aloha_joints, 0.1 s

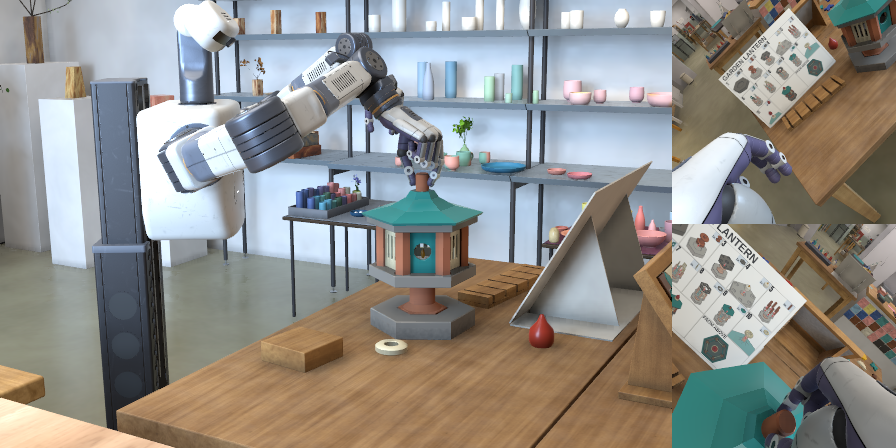R joints 115 61 -89 121 -105 97 -102, 498 -266 279, 2 0 -100, 93 -36 2, 8, tips 15 32 124, 15 63 125, 7 45 63, -10 42 56, -22 42 51. L joints 95 77 -60 112 108 -85 -2, 448 310 313, 0 0 -100, -73 68 0, 58, tips 16 -10 124, 24 -83 126, 6 -83 125, -10 -41 66, -21 -39 60. Torso joints 613. Base. Camera 371 -1917 547, -2 98 -21, 100 1 -2
[1.664, 1.336, -1.039, 1.953, 1.882, -1.484, -0.034, 0.60, 0.016, -0.010, 0.124, 0.024, -0.083, 0.126, 0.006, -0.083, 0.125, -0.010, -0.041, 0.066, -0.021, -0.039, 0.060, 2.013, 1.057, -1.550, 2.115, -1.833, 1.689, -1.777, 0.08, 0.015, 0.032, 0.124, 0.015, 0.063, 0.125, 0.007, 0.045, 0.063, -0.010, 0.042, 0.056, -0.022, 0.042, 0.051, 0.613, 0.000, 0.000, 0.000]

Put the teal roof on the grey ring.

[1.664, 1.335, -1.039, 1.953, 1.882, -1.485, -0.033, 0.60, 0.016, -0.010, 0.124, 0.024, -0.083, 0.125, 0.006, -0.084, 0.126, -0.010, -0.040, 0.066, -0.021, -0.039, 0.060, 2.008, 1.061, -1.552, 2.120, -1.837, 1.685, -1.776, 0.00, 0.017, 0.049, 0.117, 0.019, 0.044, 0.118, 0.007, 0.045, 0.063, -0.010, 0.043, 0.056, -0.022, 0.042, 0.051, 0.613, 0.000, 0.000, 0.000]
